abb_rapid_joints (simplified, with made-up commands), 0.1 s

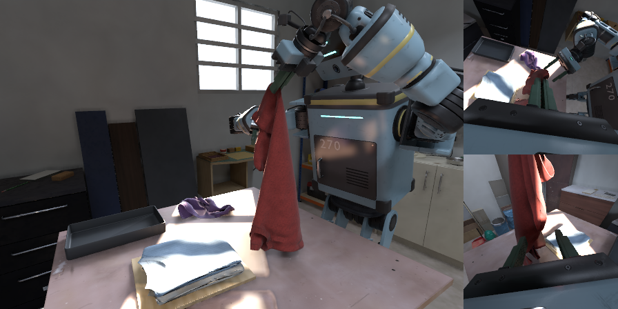R joints 91 52 -75 135 36 -47 45, 456 -59 1191, 68 67 -31, 73 -65 20, 56. L joints 113 24 -58 69 118 -90 -34, 515 57 1362, -1 -74 -67, -100 1 1, 3. Torso joints 499. Base. Camera 976 533 1330, -54 -81 -22, -83 56 -2
T_ROB_R: MoveAbsJ [91.4,51.5,-75.1,135.4,35.5,-46.9,45.5], v10, fine, tool0;
T_ROB_R: g_MoveTo 56.1;
T_ROB_L: MoveAbsJ [113.0,24.3,-57.9,68.5,117.8,-89.9,-33.7], v10, fine, tool0;
T_ROB_L: g_MoveTo 3.4;
Set_torso [499.0];
Set_base [0.0,0.0,0.0];

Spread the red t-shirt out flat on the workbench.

T_ROB_R: MoveAbsJ [91.4,51.5,-75.1,135.3,35.6,-46.8,45.3], v10, fine, tool0;
T_ROB_L: g_MoveTo 2.5;
Set_base [-0.1,-0.1,0.0];
